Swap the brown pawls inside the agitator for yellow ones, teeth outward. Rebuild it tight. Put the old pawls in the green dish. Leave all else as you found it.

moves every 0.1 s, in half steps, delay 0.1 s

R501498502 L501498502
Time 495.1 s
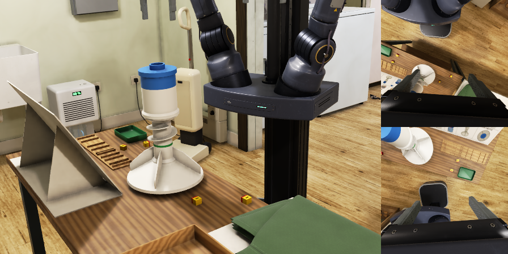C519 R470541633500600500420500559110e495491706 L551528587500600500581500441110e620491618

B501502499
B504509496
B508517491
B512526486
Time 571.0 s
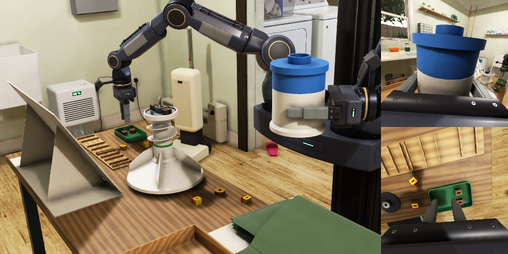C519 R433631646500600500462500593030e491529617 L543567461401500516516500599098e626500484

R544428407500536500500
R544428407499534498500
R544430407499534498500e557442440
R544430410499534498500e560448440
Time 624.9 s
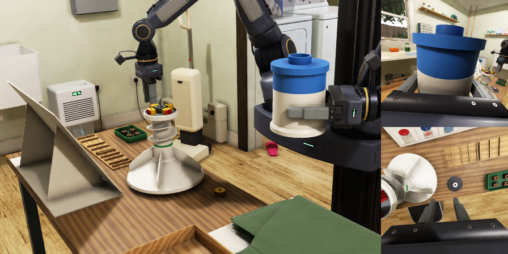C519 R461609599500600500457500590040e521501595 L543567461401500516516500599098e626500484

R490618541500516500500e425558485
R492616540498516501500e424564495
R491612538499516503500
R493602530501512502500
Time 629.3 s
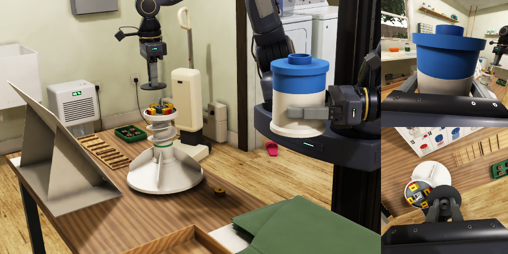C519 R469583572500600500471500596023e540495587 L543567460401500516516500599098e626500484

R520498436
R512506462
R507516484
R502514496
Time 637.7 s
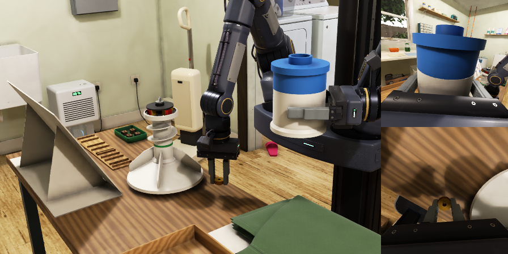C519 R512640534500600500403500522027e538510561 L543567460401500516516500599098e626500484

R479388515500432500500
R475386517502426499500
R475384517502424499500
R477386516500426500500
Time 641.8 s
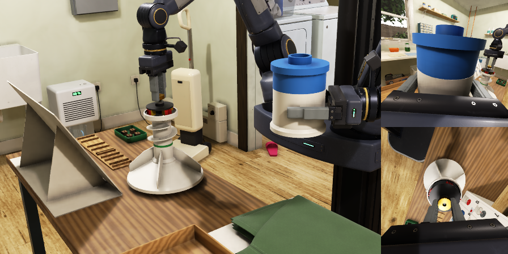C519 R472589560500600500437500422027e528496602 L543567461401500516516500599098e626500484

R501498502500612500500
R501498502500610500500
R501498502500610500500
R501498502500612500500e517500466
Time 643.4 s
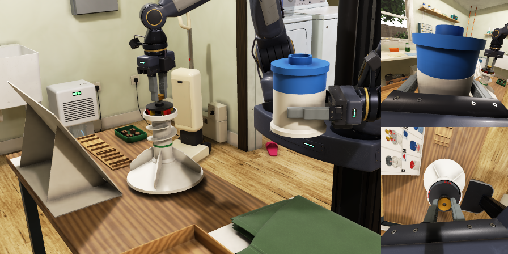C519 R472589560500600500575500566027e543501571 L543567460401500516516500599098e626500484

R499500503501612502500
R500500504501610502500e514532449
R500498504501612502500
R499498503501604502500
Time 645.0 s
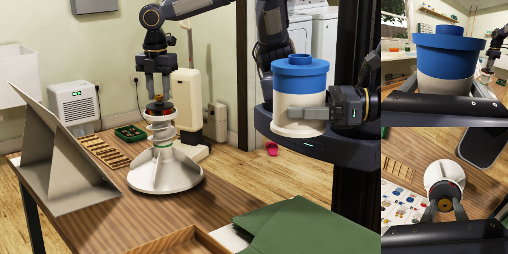C519 R472590560500600500592500460037e547510558 L543567460401500516516500599098e626500484

R501498502500476500500
R501498502500432500500e495484522
R500500504500402500500
R502500503500390500500
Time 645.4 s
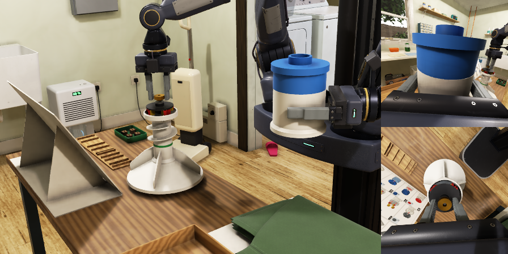C519 R472590560500600500600500501037e546506563 L543567460401500516516500599098e626500485

R501498502500388500500
R501498502498388501500e485474544
R499498503498388501500
R502498503500390500500
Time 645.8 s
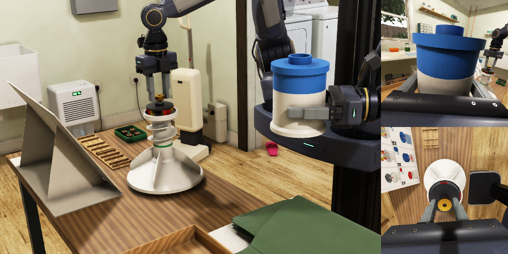C519 R472590560499600500567501574037e543500573 L543567460401500516516500599098e626500484

R501498502500388500500
R501498502500388500500e478488541
R501498502500390500500
R502500503500390500500
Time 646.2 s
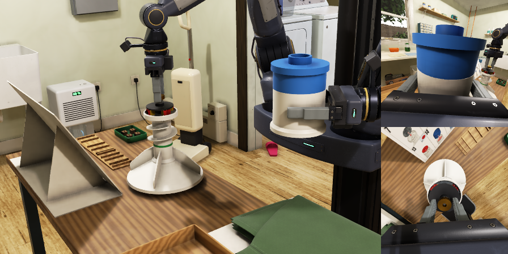C519 R472590560500600500491500600037e539497583 L543567460401500516516500599098e626500485

R500500504500388500500
R501498502500390500500e479496531
R501498502500390500500
R501498502500392500500
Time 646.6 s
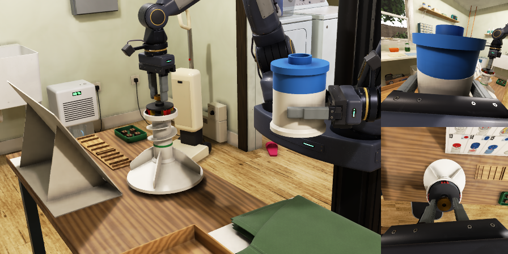C519 R472590560500600500420500560037e535495591 L543567460401500516516500599098e626500484

R502498503500390500500
R502498503500390500500
R502500503500388500500e485502521
R501500502500390500500
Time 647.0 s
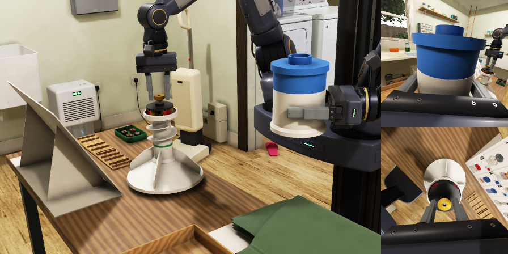C519 R472590560500600500402500483037e531495598 L543567461401500516516500599098e626500484

R501498502500390500500
R501498502500388500500
R501500502500390500500
R501500502500388500500
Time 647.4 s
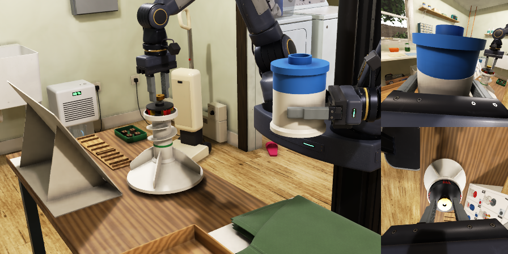C519 R472590560500600501447501415037e528496603 L543567461401500516516500599098e626500484

R502498503500392500500e489502516
R502498503499390498500
R503498501497412499463
R501500502498452501500
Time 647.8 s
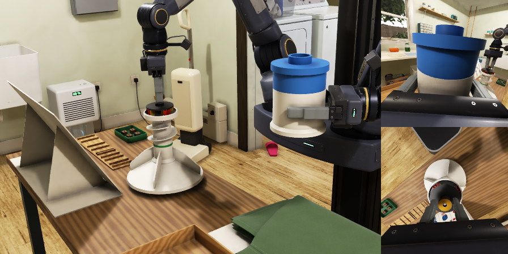C519 R472590560500600500519500402037e525497607 L543567461401500516516500599098e626500484

R501498502500484500500
R501498502500496500500
hold
hold
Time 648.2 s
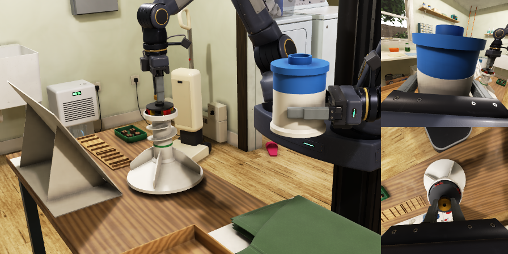C519 R472589560500600500527500404027e525497607 L543567461401500516516500599098e626500484

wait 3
R501500502500546500500
R501500502500592500500
R501500502500610500500e515496475
R502500503500610500500
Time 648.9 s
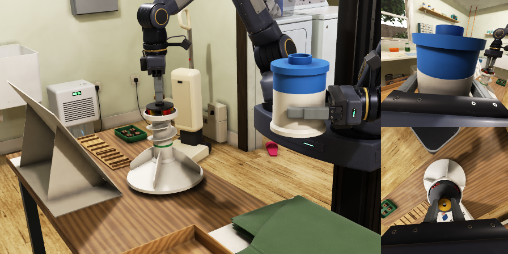C519 R472590560500600500484500401027e527496604 L543567461401500516516500599098e626500484

R501500502500612500500
R501500502500612500500
R501500502500612500500
R502500503500610500500e516498469
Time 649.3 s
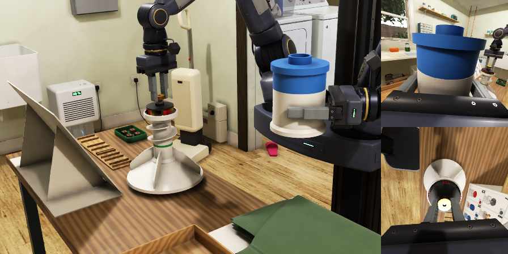C519 R472590560500600500416500446027e530495600 L543567461401500516516500599098e626500484

R502500503500610500500
R501500502500612500500
R501500502502610499500
R501500502500612500500
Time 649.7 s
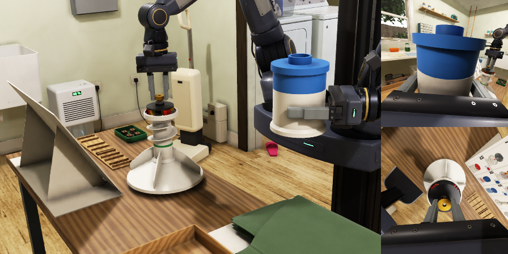C519 R472590560500600500403500525027e533495594 L543567460401500516516500599098e626500484

R502500503500612500500e519504462
R502500503500610500500
R501500502500610500500
R501500502500612500500
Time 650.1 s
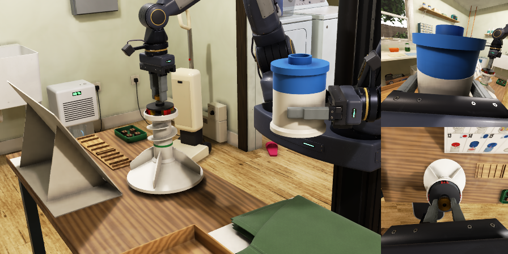C519 R472590560500600500453500588027e537496586 L543567460401500516516500599098e626500484

R501500502500612500500e519512451
R501500502500612500500
R502500503500610500500
R502500503500612500500
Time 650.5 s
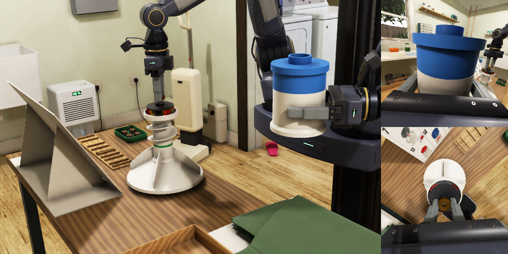C519 R472590560500600500534500594027e542498577 L543567460401500516516500599098e626500484

R500500504500610500500e517526447
R499500503500610500500
R501500502500610500500
R501500502500612500500
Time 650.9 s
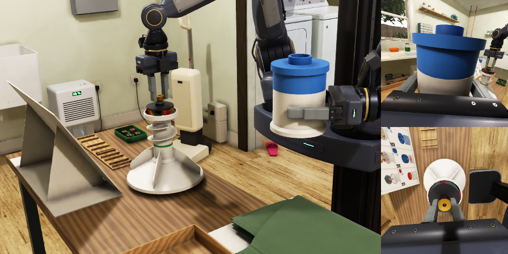C519 R472590560500600500592500539027e545504566 L543567460401500516516500599098e626500485

R502500503500612500500
R501500502500604500500e509536453
R501500502500566500500
R501500502500524500500
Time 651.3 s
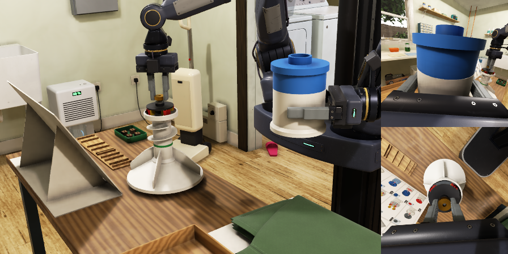C519 R472590560500600500593500464027e548510558 L543567460401500516516500599098e626500484

R500500504
hold
hold
hold
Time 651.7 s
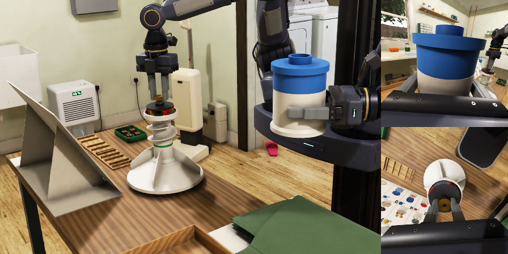C519 R472590560500600500592500460027e548510558 L543567460401500516516500599098e626500484

R501500502500500500510
hold
hold
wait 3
R500498504500476500500
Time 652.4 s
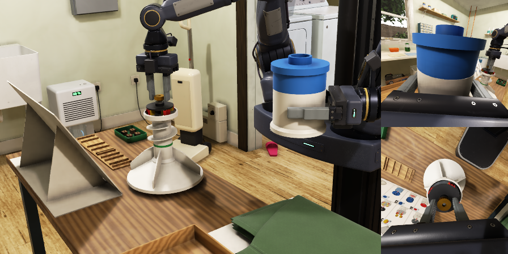C519 R472590560500600500592500460037e548510558 L543567460401500516516500599098e626500484

R500498504500432500500
R500498504500400500500
R501500502500392500500e485472542
R501500502500390500500
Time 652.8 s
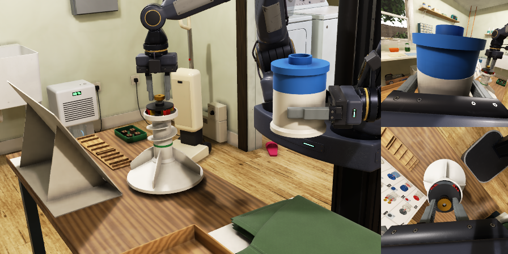C519 R472590560500600500599500512037e546504565 L543567460401500516516500599098e626500484

R501498502500388500500
R500498504500388500500e481478546
R499498503500392500500
R501498502499388498500
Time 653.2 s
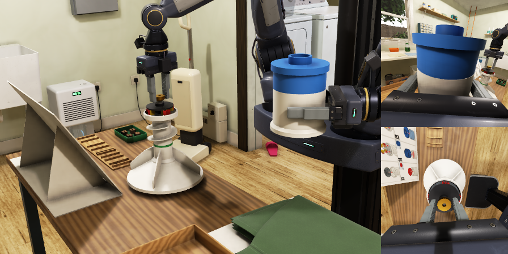C519 R472590560500600500559500581037e542499576 L543567460401500516516500599098e626500484

R501498502499390498500
R501500502500390500500e481488538
R501500502500388500500
R502498503500388500500
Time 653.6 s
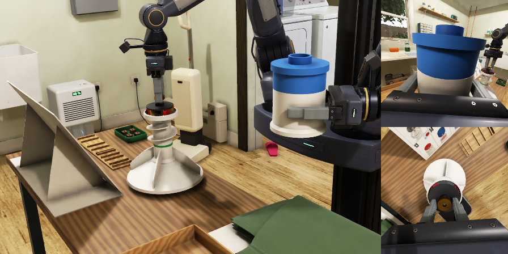C519 R472590560500600500480500598037e538496585 L543567461401500516516500599098e626500484

R500498504498390501500
R501498502500388500500e482498532
R501500502500392500500
R501500502500392500500
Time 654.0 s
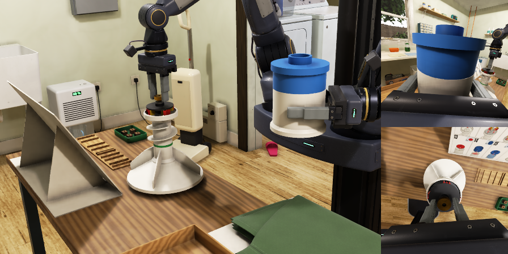C519 R472590560500600500414500552037e534495593 L543567461401500516516500599098e626500484

R502498503500390500500
R502498503500390500500e486502523
R501498502500390500500
R501500502500388500500
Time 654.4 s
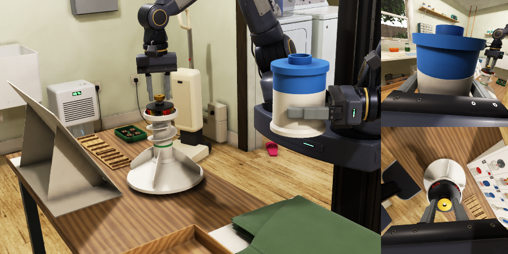C519 R472590560500600500404500473037e530495599 L543567461401500516516500599098e626500485

R501500502500388500500
R501498502500390500500
R501498502500390500500e487502517
R499498503500392500500
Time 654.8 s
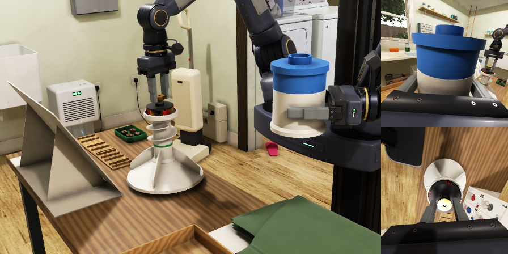C519 R472590560500600501455501411037e527496604 L543567461401500516516500599098e626500485

R501500502499388498500
R501500502499414498463
R502498503498452501500
R502498503498482501500
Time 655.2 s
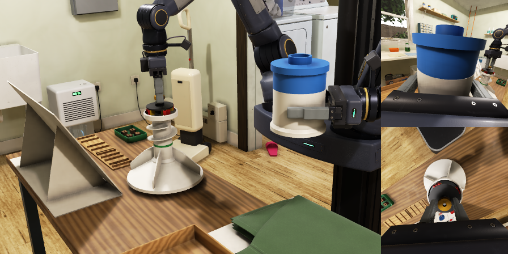C519 R472590560500600501523500403037e525497607 L543567461401500516516500599098e626500484

hold
hold
hold
hold
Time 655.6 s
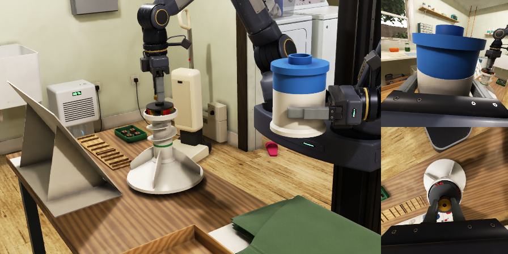C519 R472590560500600500527500404027e525497607 L543567461401500516516500599098e626500484

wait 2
R501500502500546500500
R501500502500592500500e513496476
R501500502500610500500
R501500502500612500500
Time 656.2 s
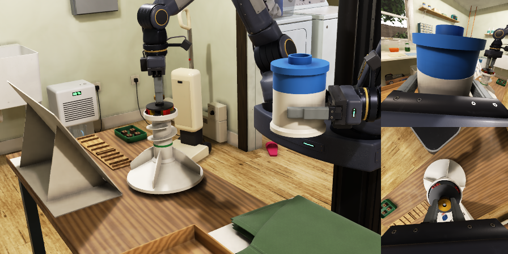C519 R472590560500600500484500401027e527496604 L543567461401500516516500599098e626500484

R501500502500612500500
R501500502500612500500
R501500502500612500500
R501500502500612500500e516498469
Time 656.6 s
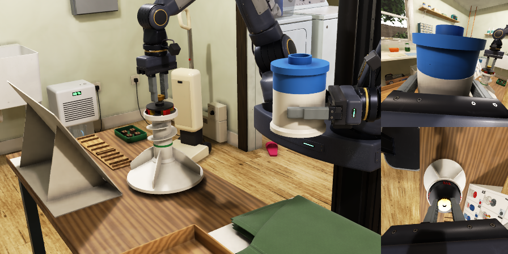C519 R472590560500600500417500445027e529495600 L543567461401500516516500599098e626500484

R501500502500614500500
R501500502500612500500
R502500503500612500500
R502500503500612500500e519502465
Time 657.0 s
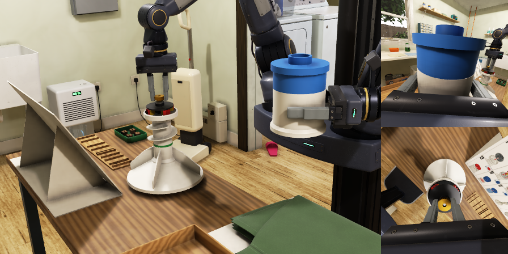C519 R472590560500600500403500526027e533495594 L543567460401500516516500599098e626500484

R502500503500610500500
R501500502500612500500
R501500502500612500500
R501500502500612500500e519510454
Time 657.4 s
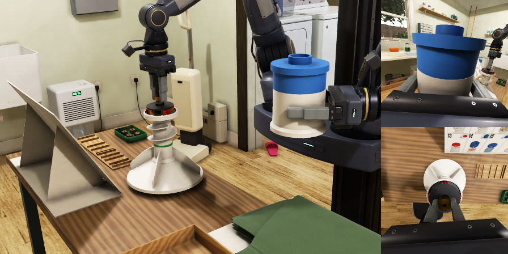C519 R472590560500600500453500588027e537496587 L543567460401500516516500599098e626500484

R501500502500612500500
R501500502500612500500
R502500503500610500500
R502500503500612500500e520522448
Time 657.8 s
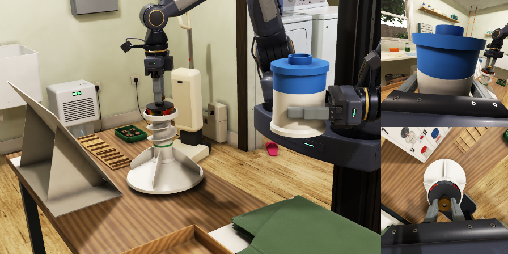C519 R472590560500600500533500594027e541498577 L543567460401500516516500599098e626500484

R501500502500612500500
R501500502500610500500
R501500502500610500500
R502500503500612500500e513532448
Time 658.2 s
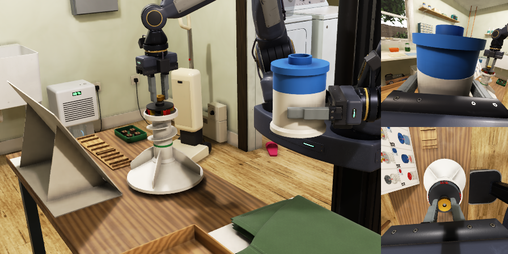C519 R472590560500600500592500539027e545503567 L543567460401500516516500599098e626500485

R501500502500612500500
R501500502500602500500
R501500502500566500500
R500500504500524500500
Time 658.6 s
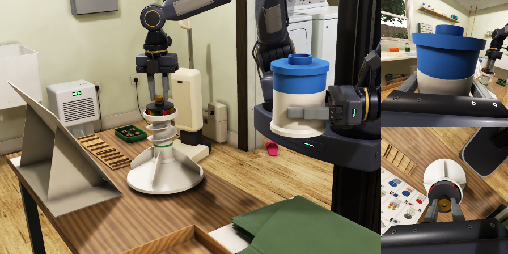C519 R472590560500600500593500464027e548509558 L543567460401500516516500599098e626500484

hold
hold
hold
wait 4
R500500504500500500510
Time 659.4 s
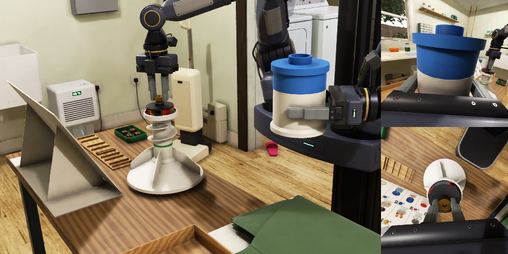C519 R472590560500600500592500460027e547509558 L543567460401500516516500599098e626500484

hold
hold
hold
hold
hold
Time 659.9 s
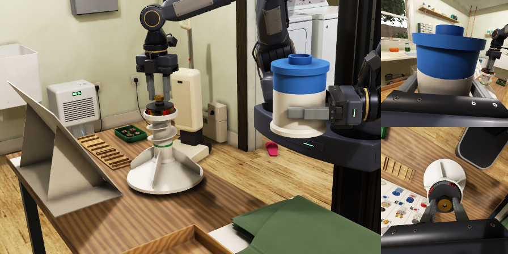C519 R472590560500600500591500460037e547509558 L543567460401500516516500599098e626500484

R501500502500474500500
R501500502500430500500e492484521
R499498503500400500500
R501498502500394500500
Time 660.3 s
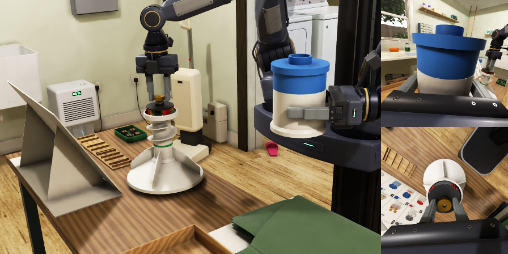C519 R472591560500600500600500492037e546506563 L543567460401500516516500599098e626500484

R501498502500390500500
R502498503500390500500
R500498504500388500500e482480544
R499498503500388500500
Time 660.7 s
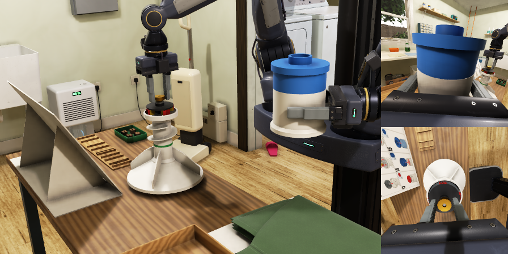C519 R472590560500600500574500567037e543500573 L543567460401500516516500599098e626500484

R501500502500388500500
R501498502500390500500
R501498502500390500500e480488540
R501498502500392500500
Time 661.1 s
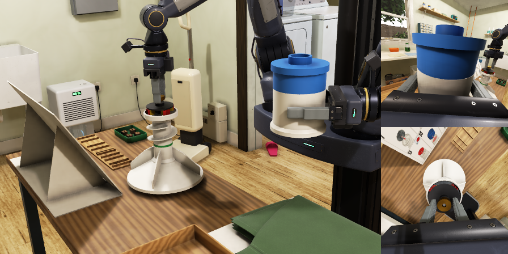C519 R472590560500600500501500600037e539497583 L543567461401500516516500599098e626500484

R501500502499388498500
R500500504499388498500
R500498504500390500500e484498531
R501498502500392500500
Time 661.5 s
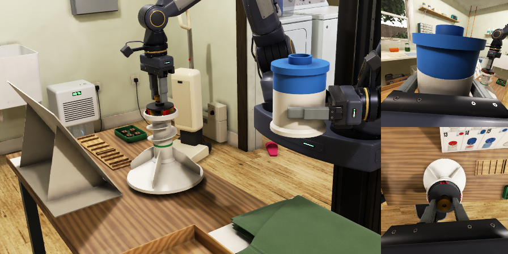C519 R472590560500600500427500568037e534495591 L543567461401500516516500599098e626500484

R503498501500390500500
R501498502498388501500
R502500503498390501500
R502500503500390500500e485502518
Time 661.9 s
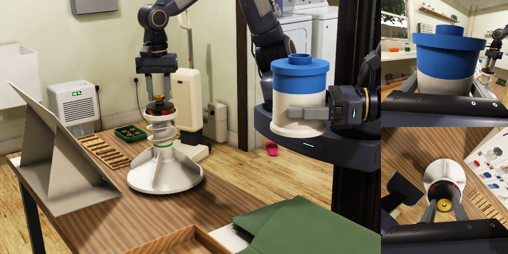C519 R472590560500600500400500493037e530495598 L543567461401500516516500599098e626500485

R501498502500390500500
R501498502500390500500
R501498502500390500500
R501500502500390500500
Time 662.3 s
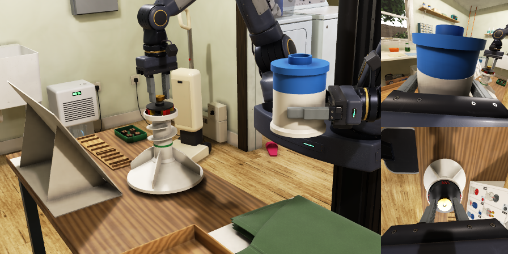C519 R472590560500600500438500422037e527496603 L543567460401500516516500599098e626500484

R501500502500392500500
R501500502500390500500e488504514
R501498502500410500463
R501498502498452501500
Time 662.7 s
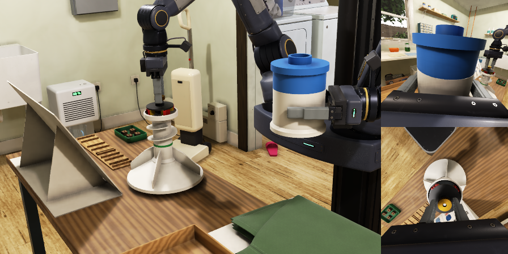C519 R472590560500600501513501401037e525497606 L543567461401500516516500599098e626500484

R501498502498484501500
R500498504500496500500
hold
R501500502
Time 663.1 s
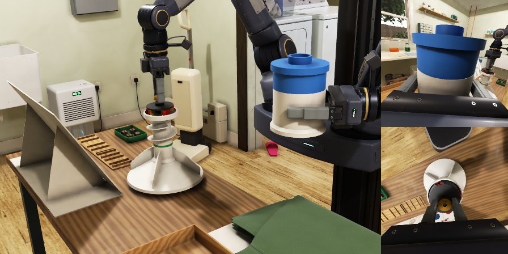C519 R472590560500600500527500404027e525497607 L543567461401500516516500599098e626500484

hold
hold
hold
R501500502500546500500
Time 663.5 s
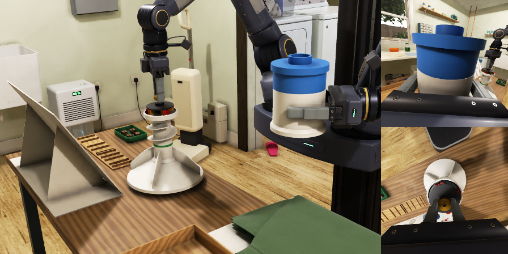C519 R472590560500600501527501404027e525497607 L543567461401500516516500599098e626500484

R502500503500592500500
R501500502500612500500
R501500502500610500500e515496475
R501500502500614500500
